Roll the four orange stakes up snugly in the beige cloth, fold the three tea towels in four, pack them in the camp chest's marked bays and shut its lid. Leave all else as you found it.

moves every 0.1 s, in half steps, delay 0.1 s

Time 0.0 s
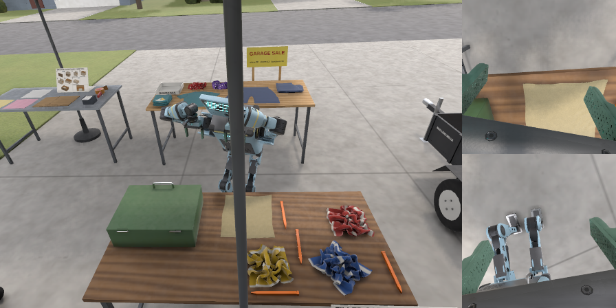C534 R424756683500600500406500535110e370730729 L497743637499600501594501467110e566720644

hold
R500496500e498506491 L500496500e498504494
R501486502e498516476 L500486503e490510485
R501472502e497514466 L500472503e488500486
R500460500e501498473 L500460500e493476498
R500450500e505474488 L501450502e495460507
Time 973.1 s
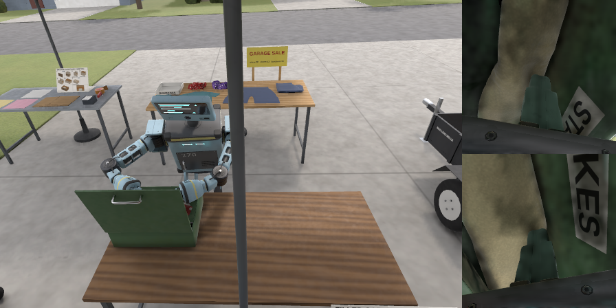C534 R361807506490588454495453412000e311745583 L393806505477587456496454411000e472754567

R500510500 L500508500
R500510500e502498499 L500508500
R500508500e502498499 L500510500
R500508500 L500510500
R500510500 L500510500
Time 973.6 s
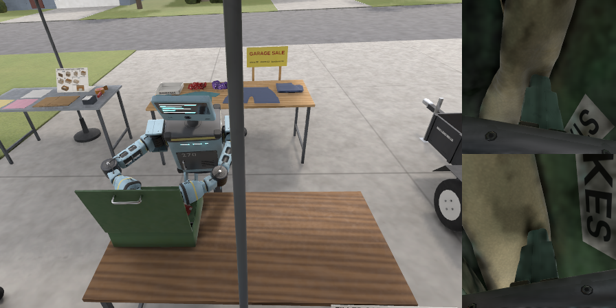C534 R361809506490588454495453412000e312746583 L393809505477587456496454411000e472755568

R500510500 L500508500
R500510500 L500510500
R500510500 L500512500
R500498500 L500500500
hold
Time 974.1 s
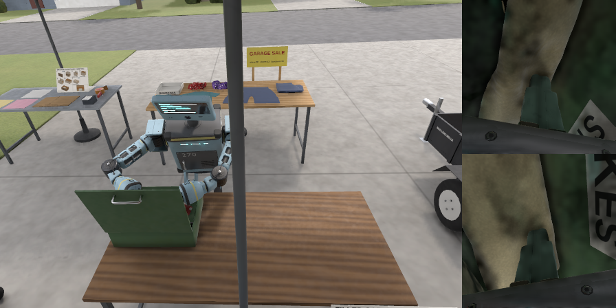C534 R361810506490588454495453412000e312746583 L393810505477586456496453412000e472756568

L500498500500500500500
L500500500
hold
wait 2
R502502499 L500502500
R502504499
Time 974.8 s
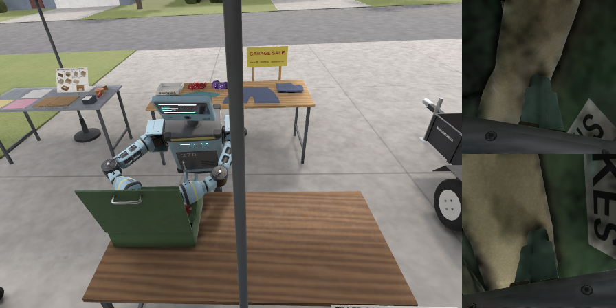C534 R361810506490588454495453412000e312746583 L393809505477586455496453412000e472756568

R500504500 L501504502
R500504500
R500506500 L500506500
L500504500
R500504503503500500500 L500504503503500500500
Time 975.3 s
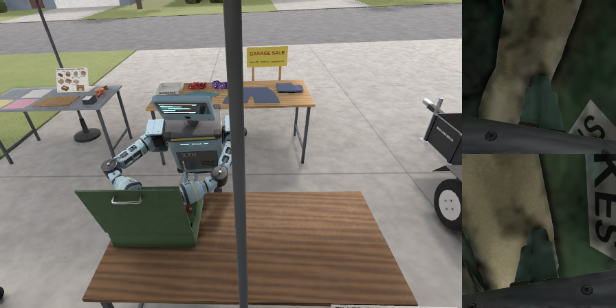C534 R361811506490588454495453412000e312747583 L393810505476586455496453412000e472756568

R501504507504500499500 L501504507504500499500
R499504508506500500500 L499504508507500499500
R499504508506500500500 L499502508507500499500
R499504508507500499500 L499504508507500499500
R499504508507500499500 L501504507
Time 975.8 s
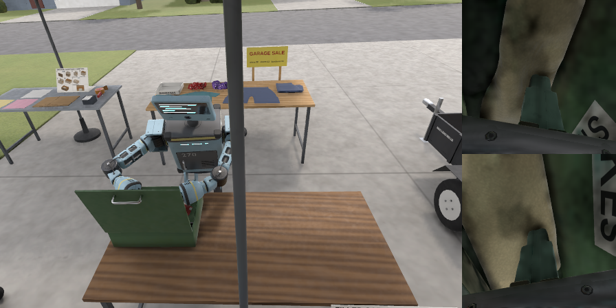C534 R361811508491590457495456410000e312746583 L393810506477588459496457410000e472756568

R499504508506500500500 L501504507506500500500
R499504508506500500500 L501504510507500499500
R499504508507500499500 L501504510507500499500
R499504508507500499500 L499504508507500499500
R499504508507500502500 L501504507507500499500
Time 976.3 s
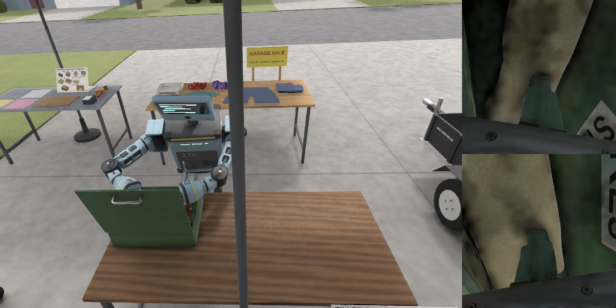C534 R361811510491592461495461408000e312746583 L393810508477590463496461408000e472756568

R498504510507500502500 L499504508506500500500
R499504508506500500500 L501504507506498500500
R499504508506500500500 L502504509507498499500
R499504508507500499500 L501504510507500499500
R499504508507500499500 L499502508506500500500
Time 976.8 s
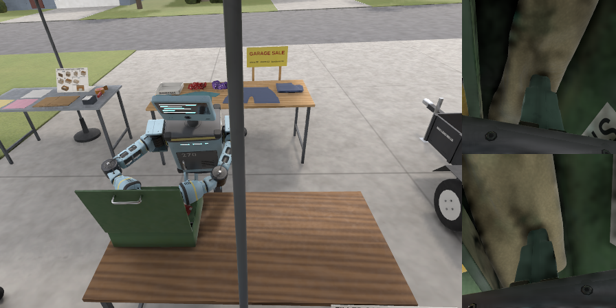C534 R361811512491593466495465406000e312746583 L393810510478592467496466406000e471756568

R499504508506500500500 L501504507506500500500
R498504510506500500500 L501504507507500499500
R499504511507500499500 L501504507507500499500
R499504511507500499500 L499504508506500500500
R499504508507500502500 L499504508506500500500
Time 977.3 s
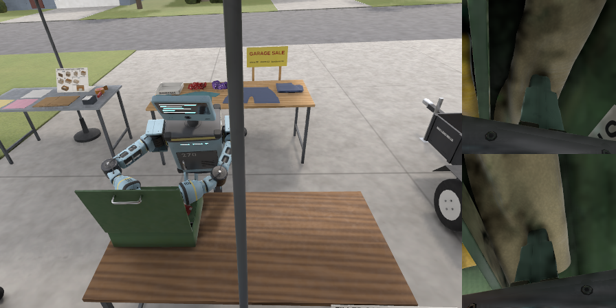C534 R361811514492595470495470405000e312745583 L394810512478593472496471404000e471756568

R499504508507500502500 L501502510507500499500
R499506508507500499500 L501504510507500499500
R498504510507500499500 L499504508
L500504506503500500500
hold
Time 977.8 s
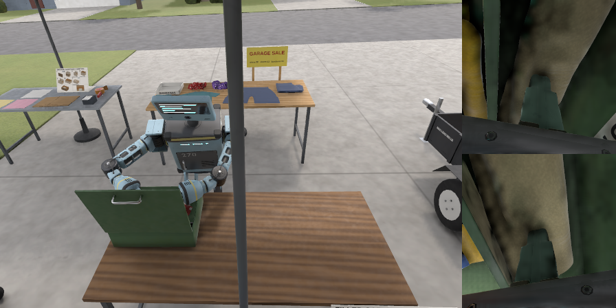C534 R361811516492597476495475403000e312745582 L394810514478595477496475403000e471756568

hold
hold
hold
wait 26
R498496501 L498496501
R498484501 L498484501
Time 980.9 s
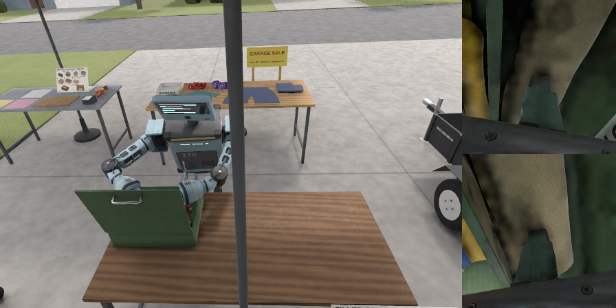C534 R361811516492597476495476403000e312745582 L394810515478595477496475403000e471756568

R498468501 L498470501502500499500
R498456501 L500460500
R496452501503498500500 L503452503503500500500
R493448501504498502500 L502446506503498500500
R489440502506500500500 L505436512504498499500
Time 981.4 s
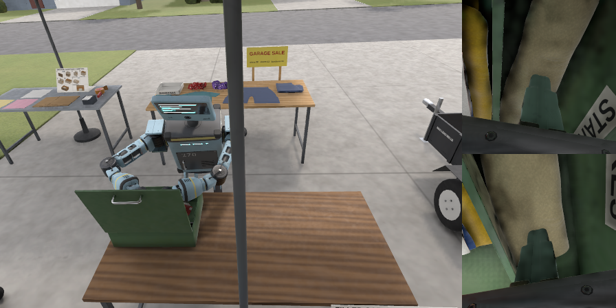C534 R361801516492597477496477403000e311741582 L394800515478595479496477403000e472751566

R485440505507500499500 L506434516504500499500
R488462505506500500500 L503458510
L503486503503500500500
L500500500
hold
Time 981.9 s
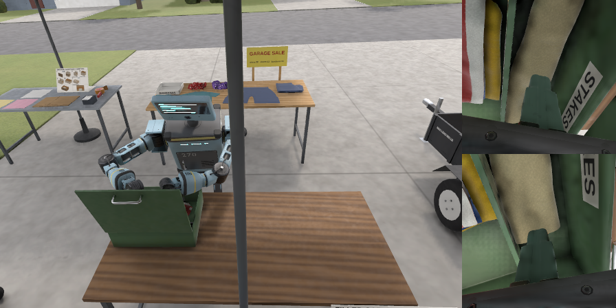C534 R358791517492598481496481402000e310737583 L395789518478596481496479402000e473747565

R499494498500500500540 L498496501500502500540
R494468500503500500540 L504468507500502500540
R487442500507502499540e497470500 L507438515503500500540
R479436503509502498540 L515430524504500499539e519466489
R473448505507500499540 L526442530507500499500e529474488
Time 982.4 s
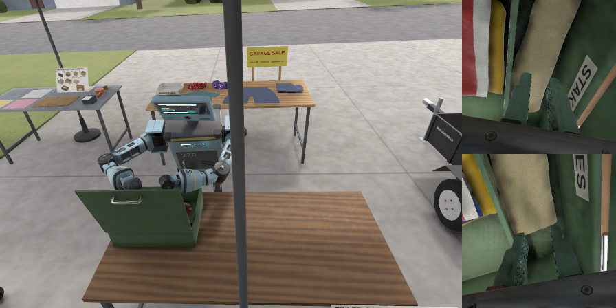C534 R356782517492598484495484401042e310732583 L396780520478596482495481402033e475742563

R466468503506500500531 L541458539507500499500
R457482500 L556468547508500501500
R455490499503500500500 L564476553510500499500
R452492499504500499500 L568480558510500499500
R452494499504500499500 L568482558510500499500e570510498
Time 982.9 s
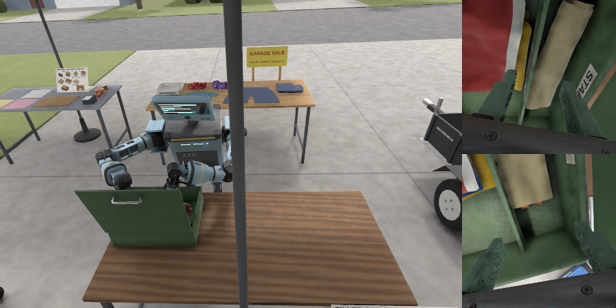C534 R346775518493599488495488401080e306730587 L410770532479597489495487401051e491743561

R452496499503500500500 L569482556510500499500e575490499
R452494499503500500500 L569480556510500499500e582470501
R452494499503500500500 L571480558510500499500e580468505
R450494500503500500500 L571482558510500499500e574480510
R455494499503500500500 L567482556510500499500e571474513
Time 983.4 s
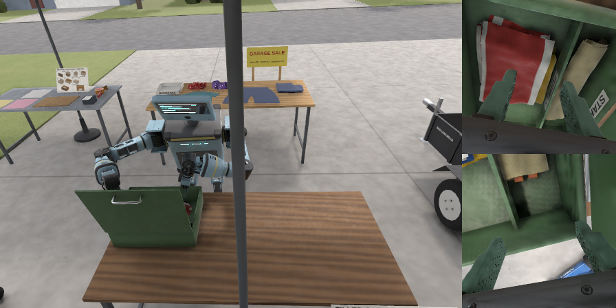C534 R333774518493599492495491401080e303729591 L429765548479598496495495400051e512739562

R463496500503500500500 L555484545507500499500e560476512
R473498499 L539490533506500500500e540488510
R484498500 L520496517
hold
hold
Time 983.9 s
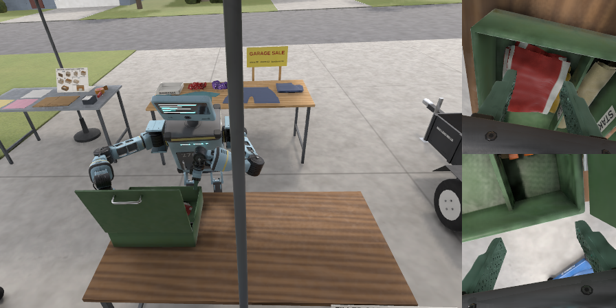C534 R325773518493600493495493400080e302729592 L439762557479598500495499400051e522735564

hold
hold
B499498500
B497495499
B496491499
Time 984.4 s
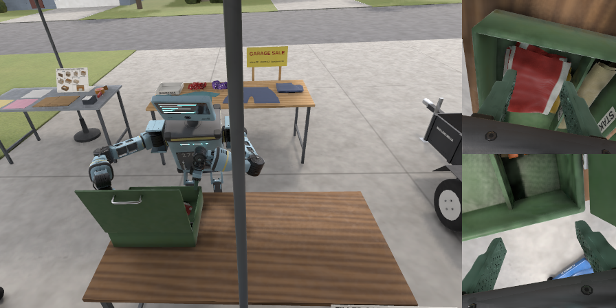C534 R325773518493600493495493400080e301729593 L439762557479598501495500400051e522735564

B494487499
B492483498
B490479497
B489476497
B487473497
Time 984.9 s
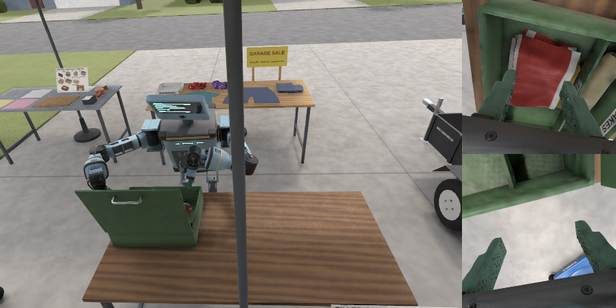C534 R313773524493600493494493400080e290729598 L428762561479598501494500400051e510735568

B486471497
B485469497
L498498501 B484467496
B483465496
B483463496
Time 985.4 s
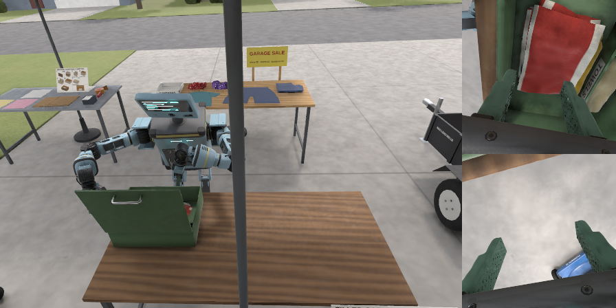C534 R294773533493600493493493401080e272729608 L409762569479598501493500400051e492735575

B482462496
B482462496
B482461496
B482462495
B482463495
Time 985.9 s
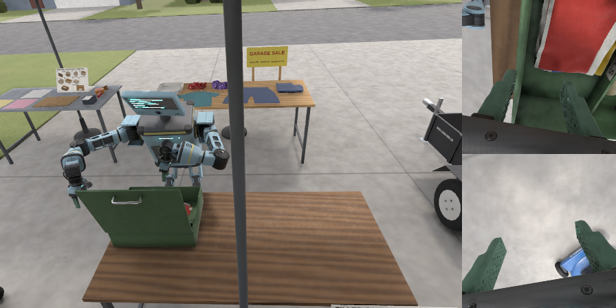C534 R271773545493600493491493401080e250729620 L386761579479598502491500400051e469735584

B483464496
B483465496
B484466496
B485468497
B486471497
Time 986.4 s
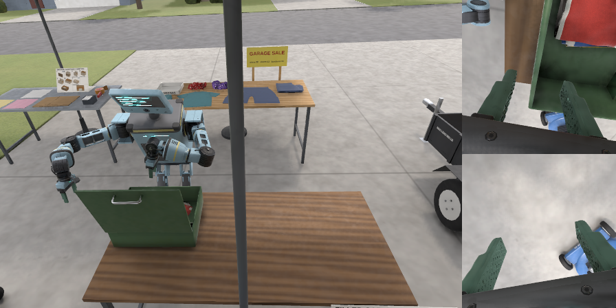C534 R250773556493600493490493401080e231729632 L366761589479598502490500401051e449735592

R502500499 B488474497
B489477497
B490480498
B492484498
B494487498
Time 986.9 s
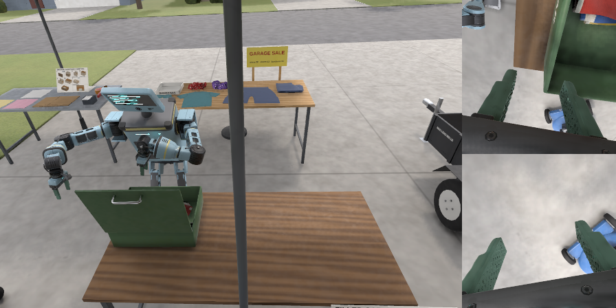C534 R237773564493600493489493401080e218729639 L353761595479598502489500401051e436735597

B496491499
B498494500
hold
hold
hold
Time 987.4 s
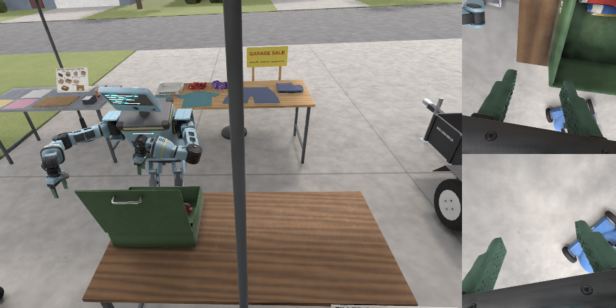C534 R234773565493600494489493401080e215729641 L350761596479598502489500401051e433735598

hold
hold
L520498504
L546498508500498497500
L573496511500498494500
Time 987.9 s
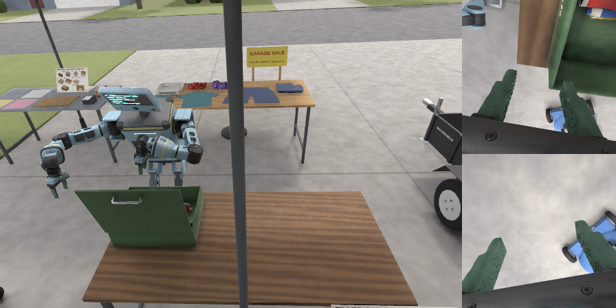C534 R234773565493600494489493401080e215729641 L355761597480598502489500401051e437735599

L591494514499498493500e581472530
L600494515499498493500e596466541
L601492516499498493500
L599494518502498493500
L601494516502498493500
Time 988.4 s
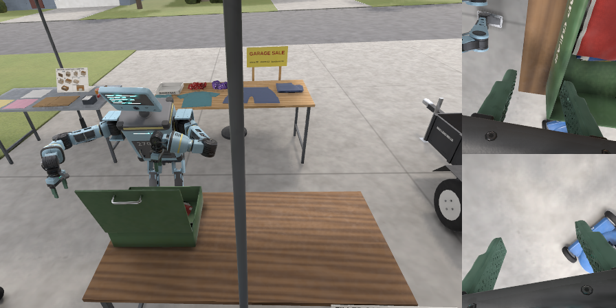C534 R234773565493600494489493401080e215729641 L381760601486599501491500400051e460731610

L601494516501498492500
L601494516501498492500
L601494516501496492500
L600494515499496493500
L598494516499498493500
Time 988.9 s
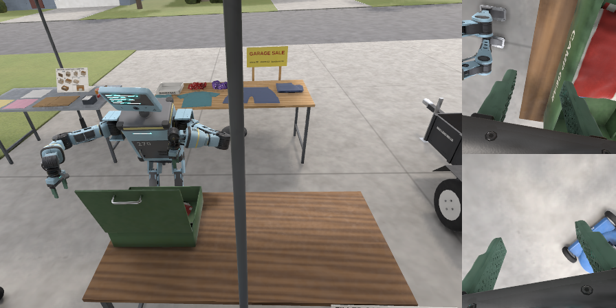C534 R234773565493600494489493401080e215729641 L408758605492600500494500400051e480730630

L599494518501498492500
L601494516501498492500
L597494515499498493500
L580494513500498494500
L557496509500498494500
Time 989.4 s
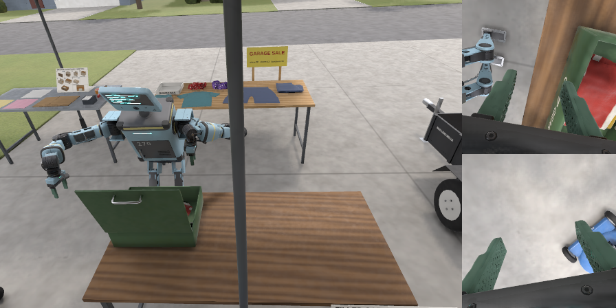C534 R234773565493600494489493401080e215729641 L434756610499600500496500400051e492728653

L530498504
L508500501
hold
hold
hold
R500500497499500498500
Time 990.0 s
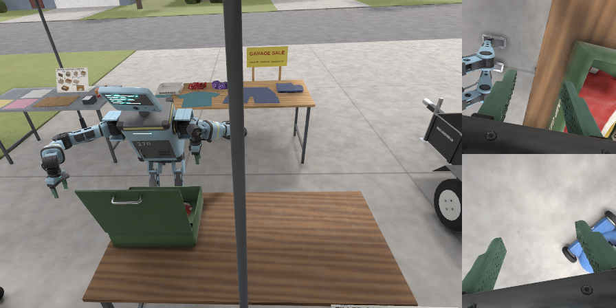C534 R234773565493600494489493401080e215729641 L438756610500600500496500400051e493728656

R500502494496502498500
R499504493493504498500
R501506489490506498500
R501508486488506495500
R501508483485508495500
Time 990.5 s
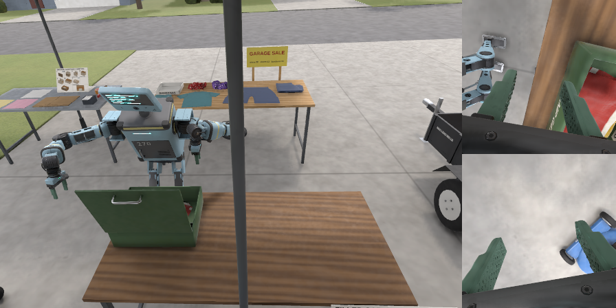C534 R234774562495599486485486402080e215730642 L438756610500600500496500400051e493728656

R500506479482510494500
R502506475479510491500e490500519
R502506475477510491500e490498516
R501502473474512488500e488502520
R504500470473512487500e488504523
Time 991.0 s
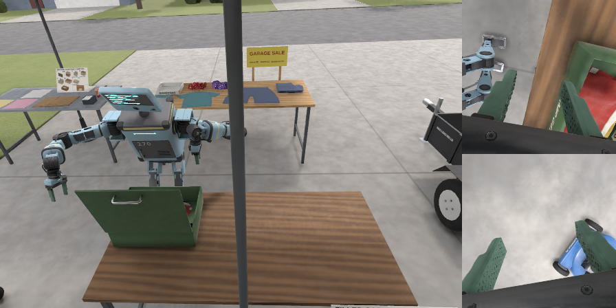C534 R234776556500594467473468409080e212731646 L438756610500600500496500400051e493728656

R504498470471512485500e488506526
R507494471470512484500e488504526
R505490472467512480500e488504526
R508484472466512479500e488504529
R508478475466512476500e488502532
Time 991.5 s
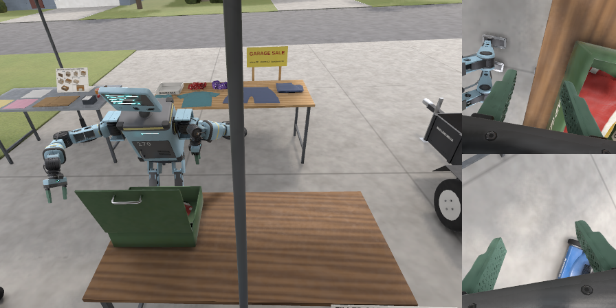C534 R236773548509580441457449425080e209732653 L438756610500600500496500400051e493728656

R510474481465510475500e487502534
R511468485464508473500
R512462490464506470500
R510456494464504467500
R506446498463502469500
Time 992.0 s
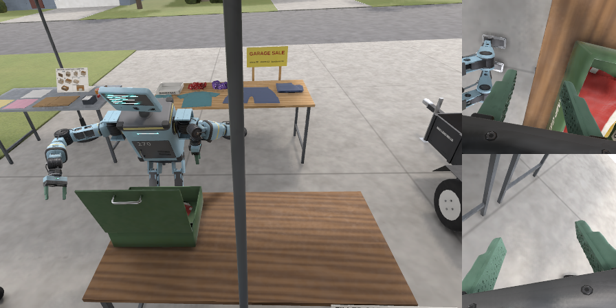C534 R239764544521552417438442448080e206733663 L438756610500600500496500400051e493728656

R495434504458502473500
R481422511453500479500
R464408520451498489500
R452394530449498499500
R447384543444496508500
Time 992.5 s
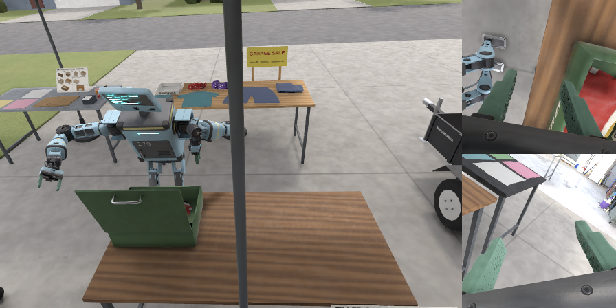C534 R232741548526509404429434474080e204731676 L438756610500600500496500400051e493728656

R452384557443492517500
R462390569449488523500
R475400579454484529500
R491414584459480532500
R503430590465478536500e507470554
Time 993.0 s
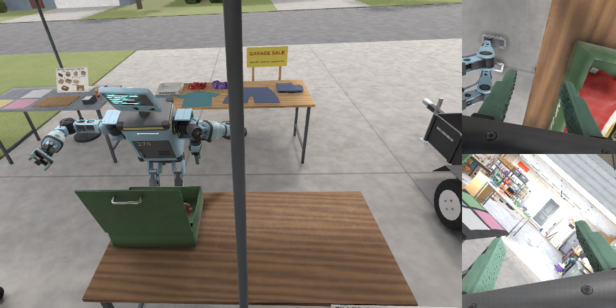C534 R224713568541475412449414501080e204725692 L438756610500600500496500400051e493728656

R514444590470476536500e509464548
R523460591477472538500
R527474590483472538500
R527488587488472539500
R526498583494472536500
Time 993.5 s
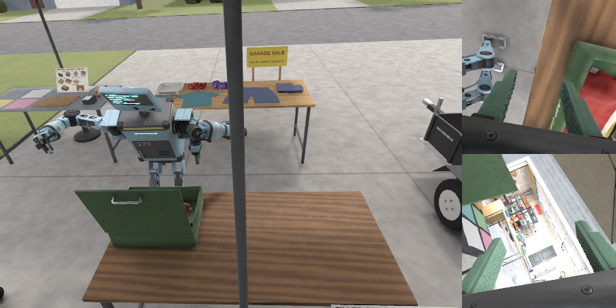C534 R230703592569480431481402510080e207716705 L438756610500600500496500400051e493728656

R522506578500472537500
R518512574503474534500e516464528
R516516568506478532500
R512516563508480530500
R508516559509480529500
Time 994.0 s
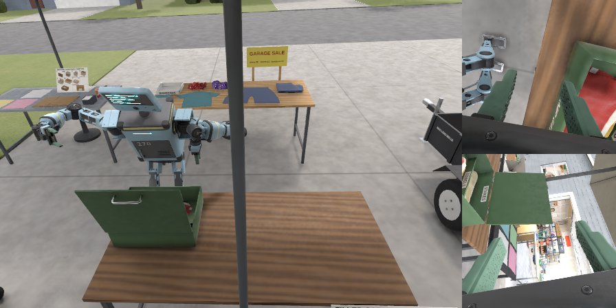C534 R235707612585507448511401505080e212707713 L438756610500600500496500400051e493728656

R505516551511482525500
R502516546511486522500
R501514538510488518500
R502510533509490513500
R500508524508494512500
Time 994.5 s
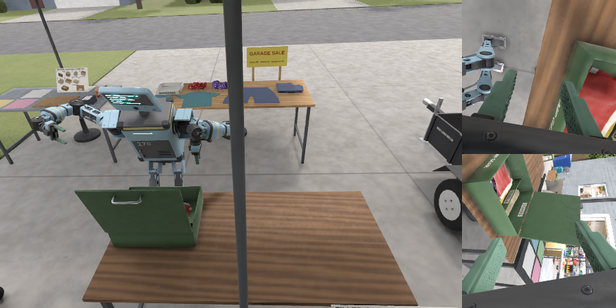C534 R236710624588528461530405498080e215702717 L438756610500600500496500400051e493728656

R499506517505496509500
R499504511502496506500
R498502504501498502500
R500500500
hold
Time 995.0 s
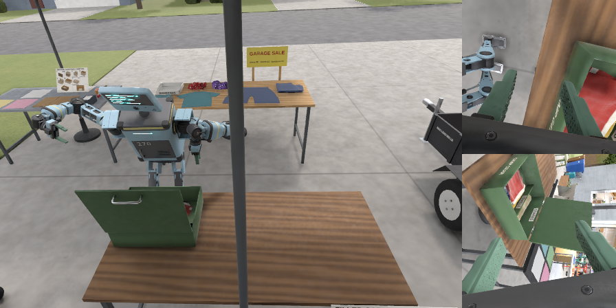C534 R235711627587533463534406496080e216701718 L438756610500600500496500400051e493728656

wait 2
B500499502
B501495507
B502491512
B502487517
B503484522
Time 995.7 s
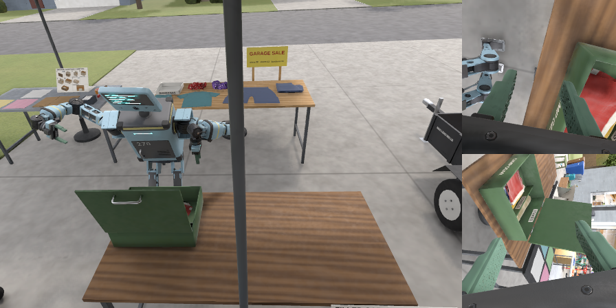C534 R235711623588533466534406497080e212701713 L437756612500600500499500400051e491728660

B504481526
B504477530
B504474535
B505472539
B506469542
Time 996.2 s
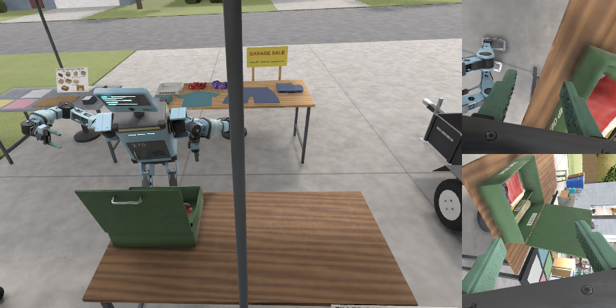C534 R232711611591533474534406500080e201701699 L435756619500600500508500400051e484728671

B507467544
B507465547
B508464549
B508463551
B508462552
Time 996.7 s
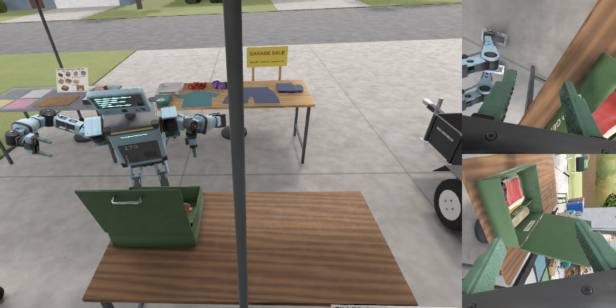C534 R230711586594533492533406507080e182701662 L427756632500600500527500404051e464728695

B508462553
B508462552
B507462551
B507463550
B507464549
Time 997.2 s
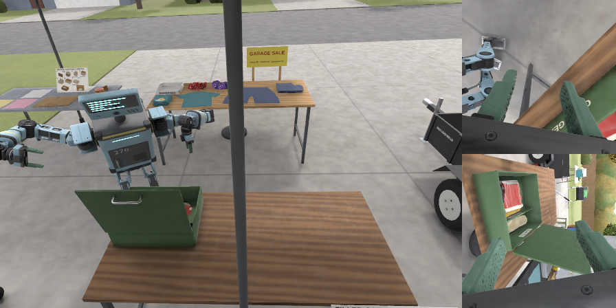C534 R233711560594533511532406513080e171701626 L418756644500600500545500411051e441728713

B507465547
B507467545
B506470542
B506472539
B505474534
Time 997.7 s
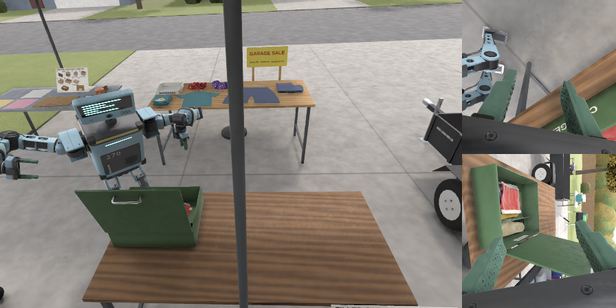C534 R240711540591533525529406518080e168701599 L408756652500600500559500419051e424728722

B504477531
B503481526
B503484522
B502488517
B501492512
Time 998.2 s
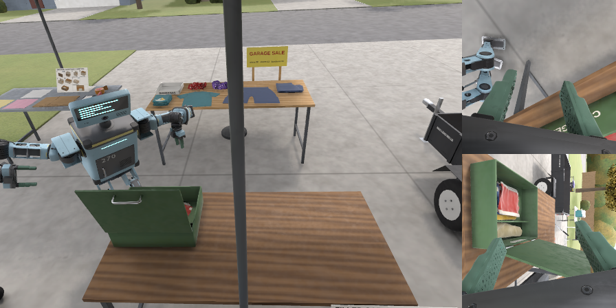C534 R246711526587533536527406521080e168701575 L401756657500600500568500427051e407728729

B501495506
hold
B500499501
B500499502
B500498503
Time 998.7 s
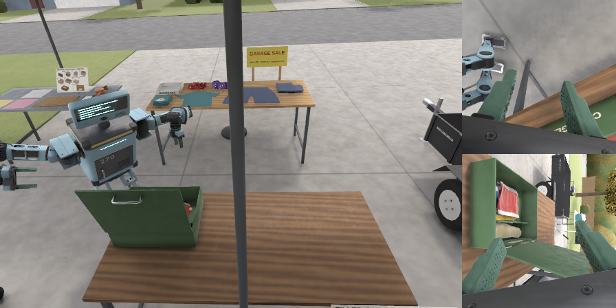C534 R248711524587533537526406522080e168701572 L400756658500600500569500428051e405728729

B501496505
B501495506
B501495507
B501494508
B501493509
